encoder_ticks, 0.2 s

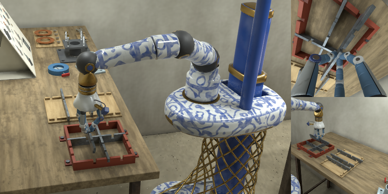R joints -44 59 -59 65 46 80 1, 620 156 934, 0 -4 -100, 99 -15 1, 2, tips 0 -14 146, 5 4 145, -5 3 146. Torso joints 499. Base. Camera 1055 1457 1780, -40 -79 -46, -90 42 5
1545,2719,1371,2784,2573,2953,2057,2,0,-14,146,5,4,145,-5,3,146,499,0,0,2048

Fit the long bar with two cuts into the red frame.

1549,2728,1378,2789,2573,2946,2054,33,0,12,128,-26,-15,115,26,-15,114,499,0,0,2048
